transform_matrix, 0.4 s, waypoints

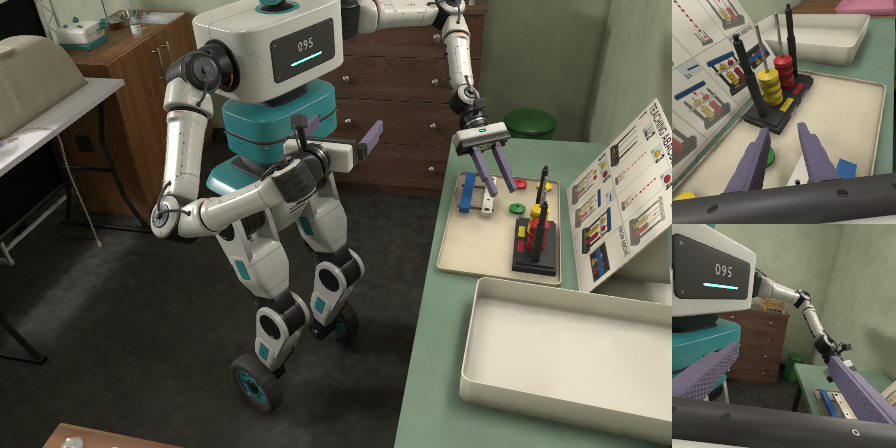R 345 -99 1110, -34 94 -7, 94 35 3, 128. L 562 209 876, 71 -44 -54, -53 -85 -1, 39. Base. Camera 1070 -919 1645, -56 59 -58, 75 65 -6
right matrix: -0.051 0.937 -0.344 0.345 0.054 0.347 0.936 -0.099 0.997 0.030 -0.068 1.110; gripper: 0.128
left matrix: 0.456 -0.532 0.713 0.562 -0.295 -0.847 -0.443 0.209 0.839 -0.008 -0.543 0.876; gripper: 0.039
base: 0.000 0.000 0.000

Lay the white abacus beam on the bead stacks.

right matrix: -0.052 0.937 -0.345 0.345 0.054 0.347 0.936 -0.099 0.997 0.030 -0.069 1.110
left matrix: 0.269 -0.872 0.410 0.504 -0.478 -0.490 -0.729 0.277 0.836 0.000 -0.548 0.856
